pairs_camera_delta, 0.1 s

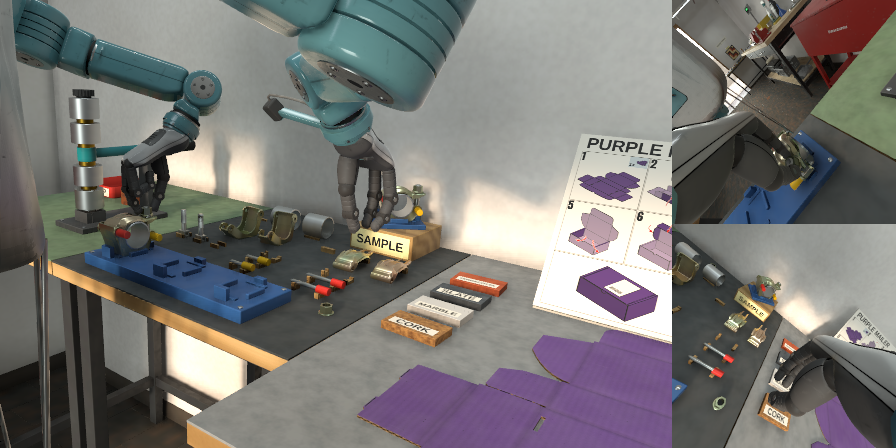R 36 -4 773, -6 96 25, 70 -14 70, 17, tips 15 31 124, 21 63 125, 4 63 125. L -333 -33 992, -5 97 25, 72 -14 68, 6, tips 18 -32 124, 15 -62 125, 7 -44 63. Base. Camera 335, 6 -97 -25

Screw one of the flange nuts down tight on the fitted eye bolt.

R: position x=+0 y=+0 z=+0 grip=+1 thumb thumb_x=+0 thumb_y=+0 thumb_z=+0 index index_x=+0 index_y=+1 index_z=+0 middle middle_x=+0 middle_y=+0 middle_z=+0 | L: position x=+0 y=-2 z=+0 rotation rx=+0.9 ry=-15.9 rz=-4.2 grip=+2 thumb thumb_x=+1 thumb_y=+2 thumb_z=+0 index index_x=+0 index_y=-2 index_z=+0 middle middle_x=+0 middle_y=+0 middle_z=+0 | base forward=+0 left=+0 turn_left=+0.0
